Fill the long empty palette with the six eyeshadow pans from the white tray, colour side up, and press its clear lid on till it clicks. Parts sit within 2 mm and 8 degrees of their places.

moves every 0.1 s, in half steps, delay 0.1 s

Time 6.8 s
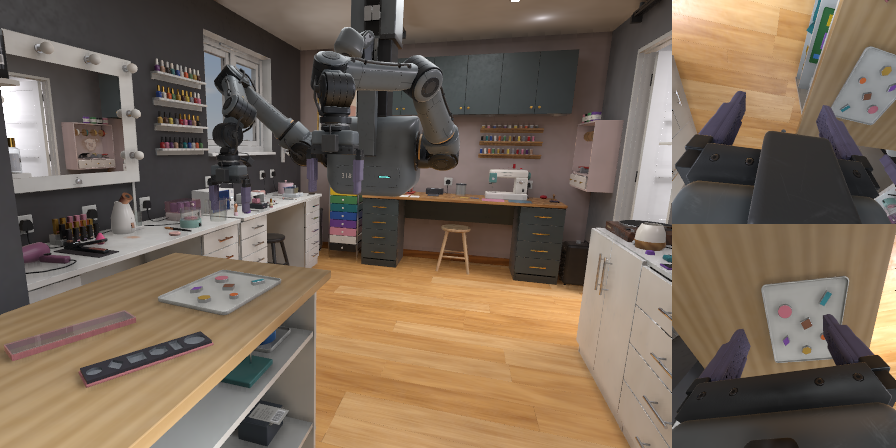C510 R421546546500600500595500469094e408446615 L498524475500600500405500531094e553454529

hold
B500500503
B502501509
B503502519
B505503528
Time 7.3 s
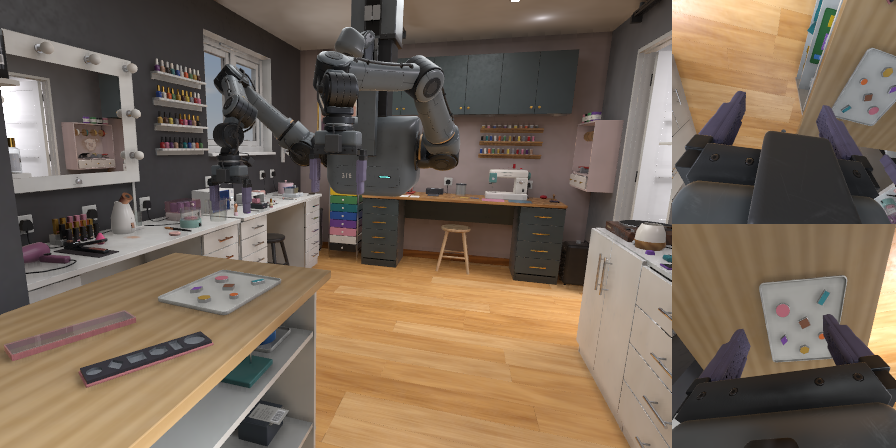C510 R423546542500600500596500472094e409446610 L502524473500600500404500529094e556454529

B506504537
B507506545
B508507553
B510507560
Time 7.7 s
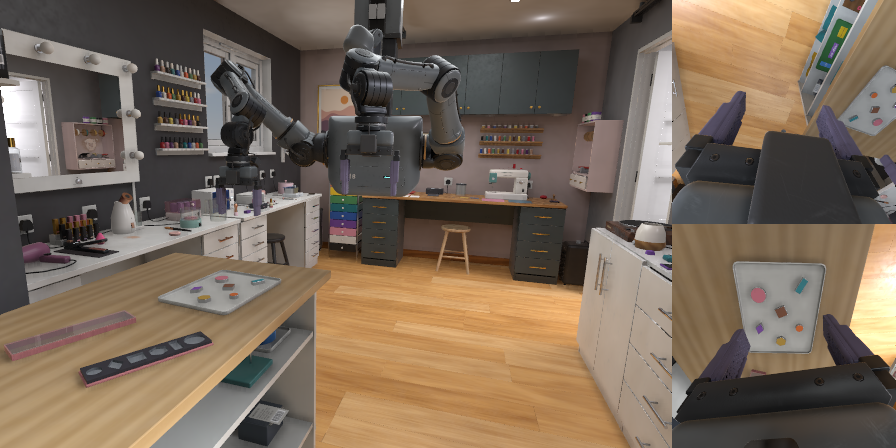C510 R436546525500600500599500485094e412446590 L524524467500600500401500515094e569454530

B511507566
B511508570
B511509574
B512510577
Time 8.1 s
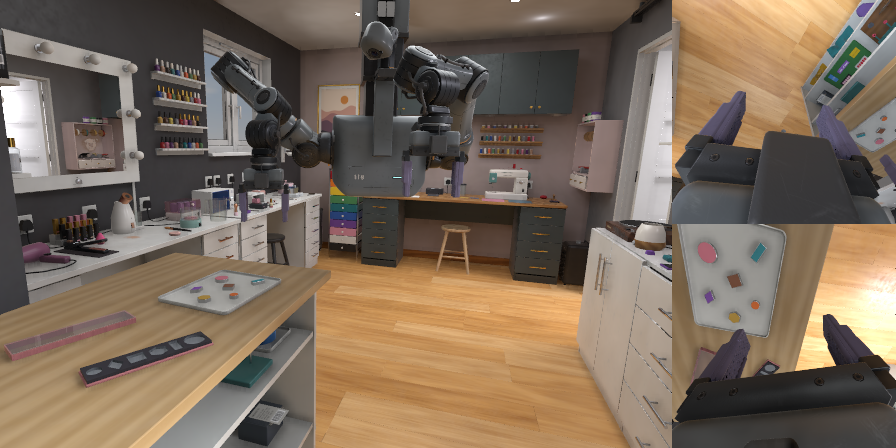C510 R461546500500600500600500506094e424446559 L559524463500600500400500494094e590454534

B513510579
B513509579
B512509579
B512509578
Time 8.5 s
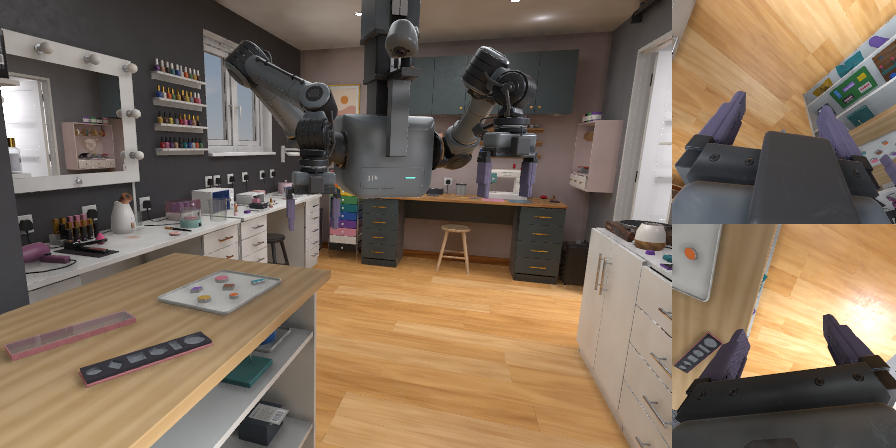C510 R494546480500600500595500531094e444446528 L599524467500600500405500470094e612454544

B511509575
B511509570
B510508565
B510507560
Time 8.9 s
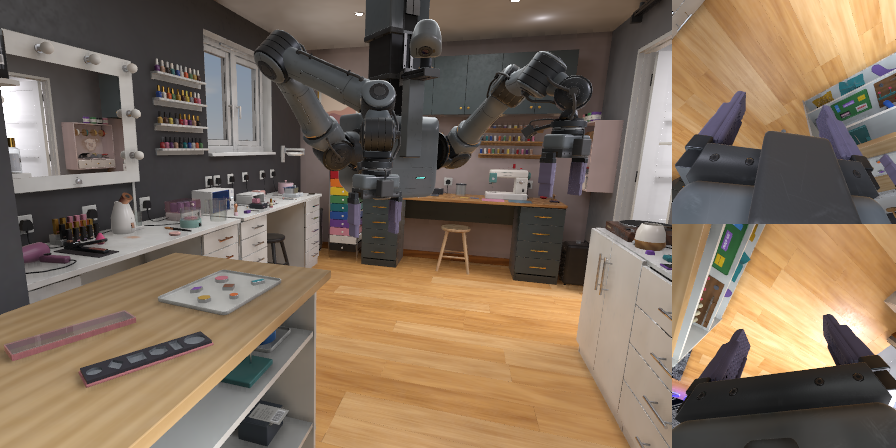C510 R529546469500600500586500551094e469446505 L633524480500600500414500450094e629454557

B509506553
B507505545
B506504537
B505503529
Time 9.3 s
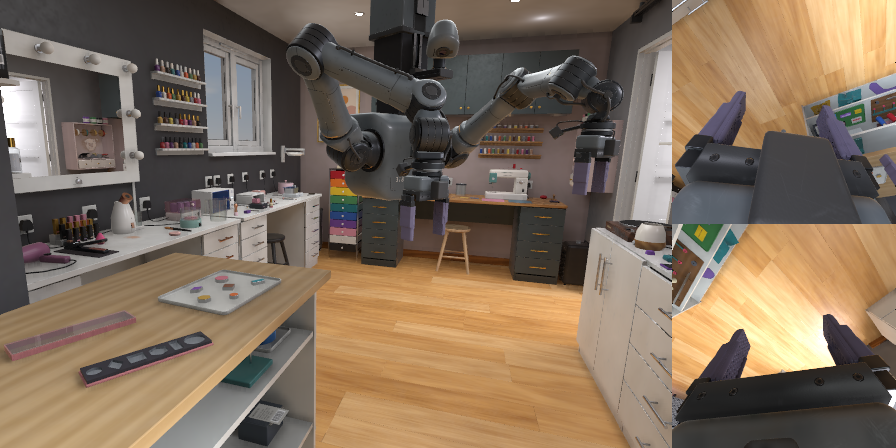C510 R552547466500600500578500563094e487446493 L653524492500600500422500438094e638454568

B503502520
B501501510
hold
hold
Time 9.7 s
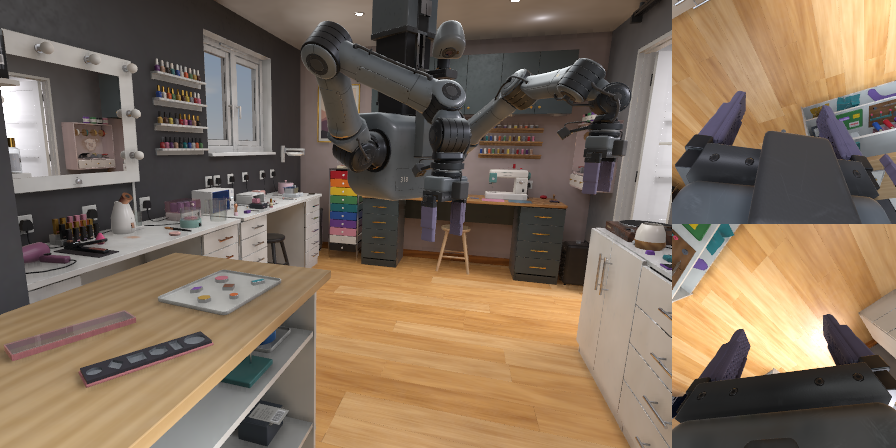C510 R558547466500600500576500566094e492446490 L658524496500600500424500435094e640454571

hold
hold
R479510495500502500460e478518491
R455522486e454538485
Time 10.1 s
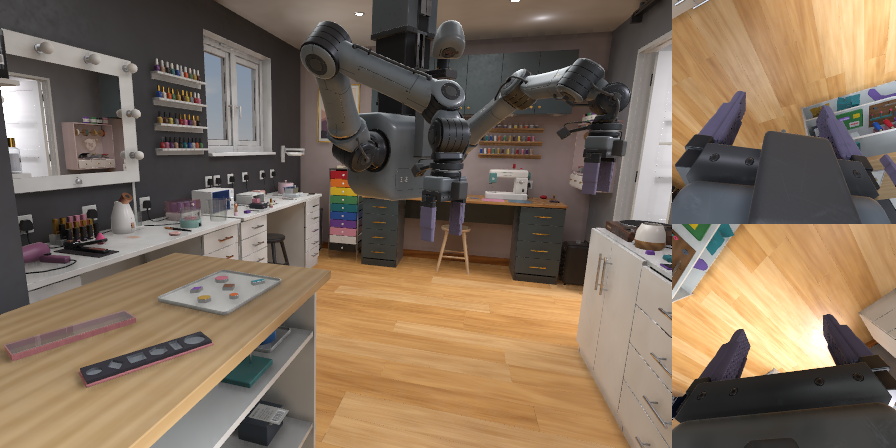C510 R556547465500600500576500565094e490447490 L658524495500600500424500435094e640454571

R431532478500502500500e439544490
R415538473500502500500
R406542473500502500500
R404542474e434536515
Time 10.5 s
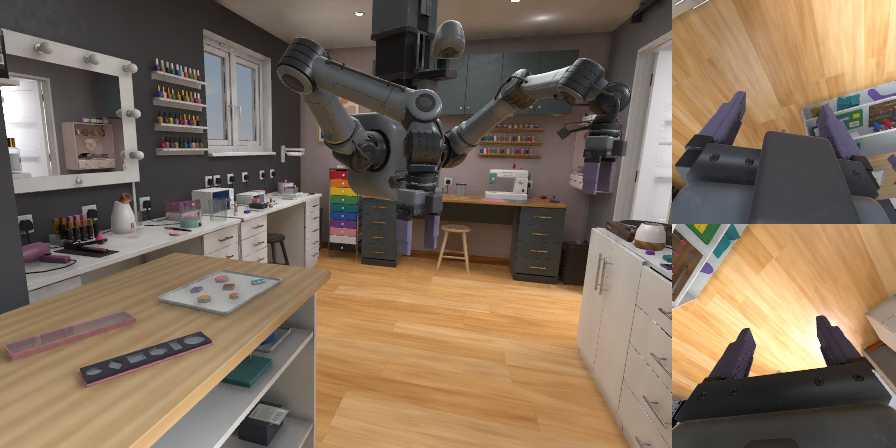C510 R538555460501600500577499564064e475457489 L658524495500600500424500435094e640454571

R402542477498504501500e437532522
R402540482
R400538487
R400538492501502502500e446520536
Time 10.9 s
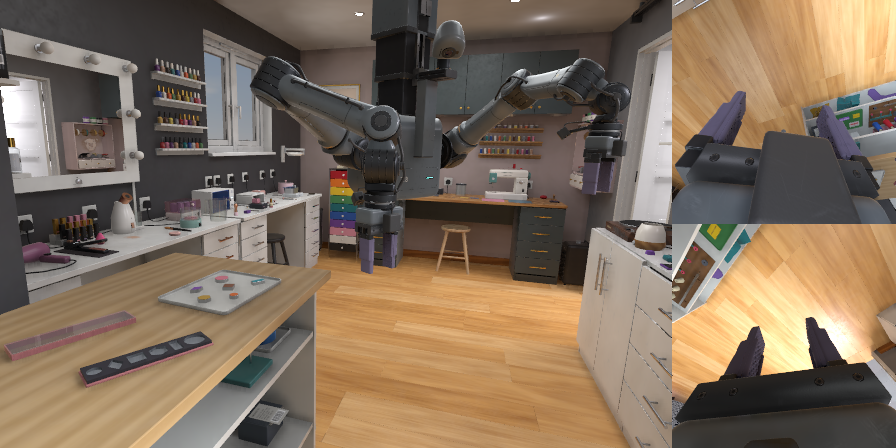C510 R516564456501600500578499563054e460466495 L658524495500600500424500435094e640454571

R398536497501504502500e461496542
R394532503
R394526512498502501500
R396524520498504501500
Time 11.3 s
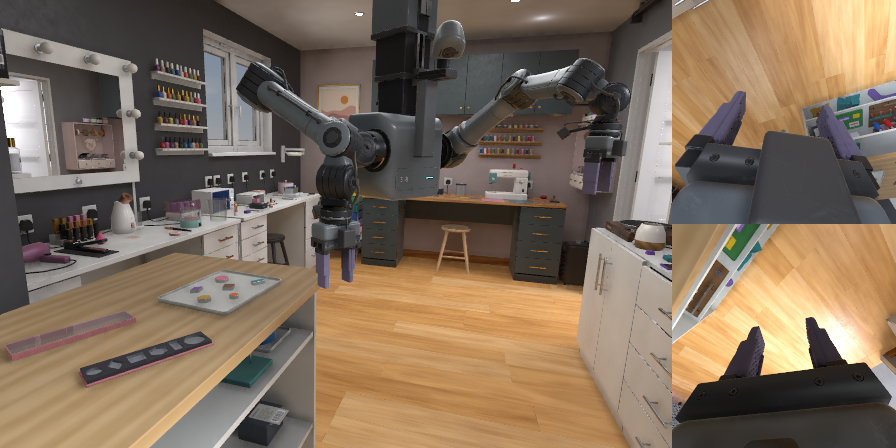C510 R493572456501600500579499561054e452463505 L658524495500600500424500435094e640454571

R397524527
R398522533
R402518540500502500500
R404516545500504500500
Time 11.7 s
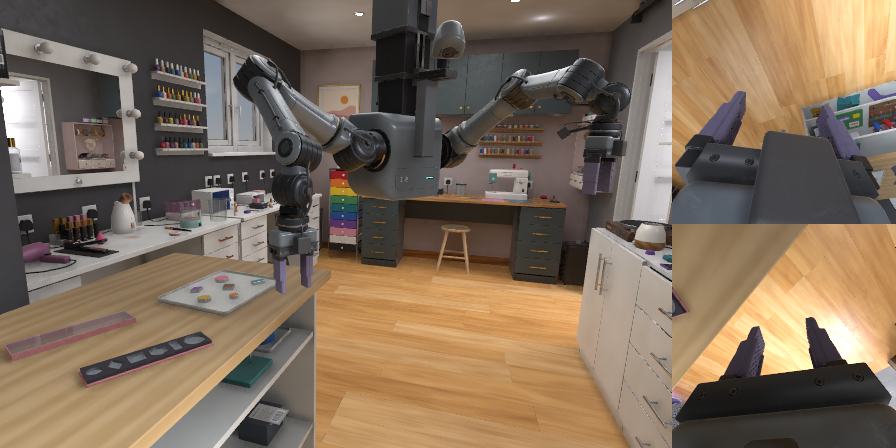C510 R471577464501600500580500560054e449457516 L658524495500600500424500435094e640454571

R405514552
R409512559501502502500
R414510565501504502500
R418510568
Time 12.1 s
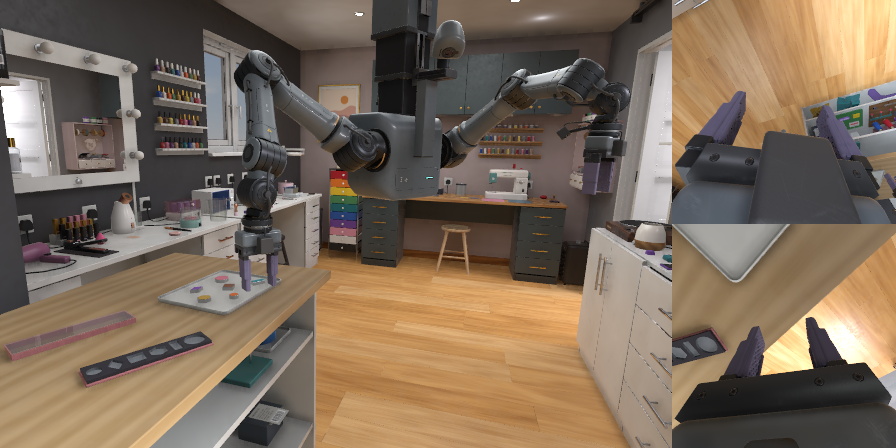C510 R451580476500600500582500558054e447453526 L658524495500600500424500435094e640454571

R423508574500502500500
R427506579500502500500
R433506585500502500500
R439504588500504500500
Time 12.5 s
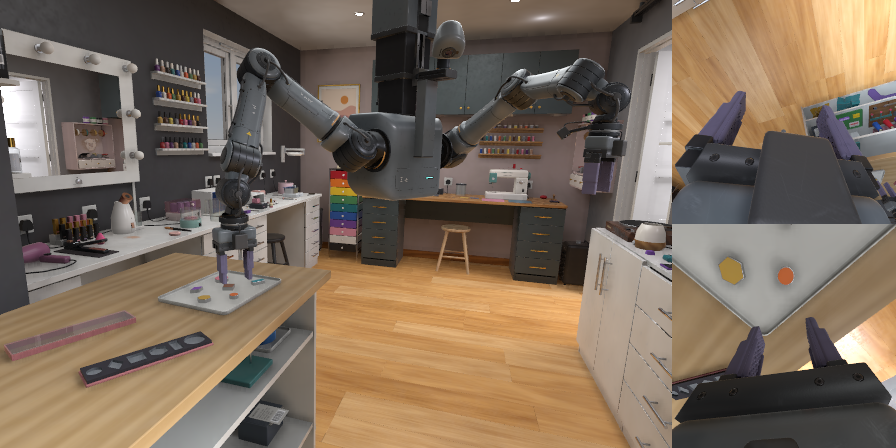C510 R434581494500600500582500557054e446450537 L658524495500600500424500435094e640454571

R446504594
R451504596500502500500e512480528
R458504599500502500500e522474500
R462502599e525476479
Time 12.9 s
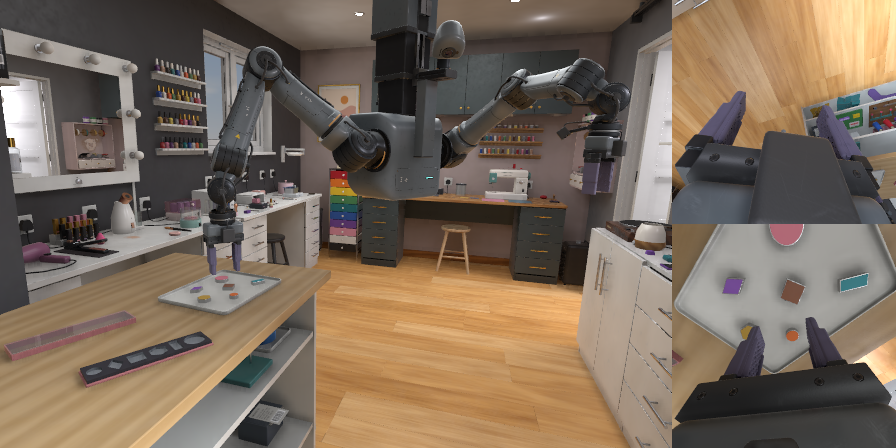C510 R423582515501600500584500555054e448446543 L658524496500600500424500435094e640454571

R465506596500504500500e516488465
R468512588e505504460
R476520563e494518461
R486522534501502502500e488522468
